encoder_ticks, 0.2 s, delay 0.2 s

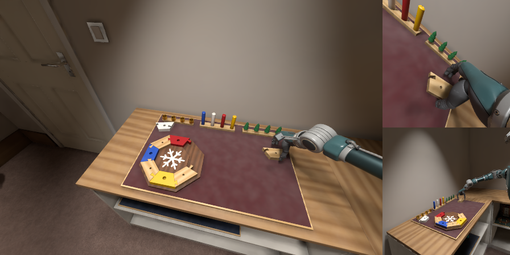R joints 72 72 -90 95 59 -43 40, 573 -374 58, -1 0 -100, 100 -7 -1, 74, tips 15 2 125, 24 91 126, 7 91 125, -10 40 66, -22 39 59. Torso joints 642. Base. Camera 135 -1 608, 72 4 -70, 5 -100 0
2872,2869,1028,3127,2718,1556,2508,74,15,2,125,24,91,126,7,91,125,-10,40,66,-22,39,59,642,0,0,2048

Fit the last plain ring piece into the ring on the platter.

2860,2861,1025,3117,2707,1568,2517,67,15,5,125,24,87,126,7,86,125,-10,40,66,-21,39,60,642,0,0,2048
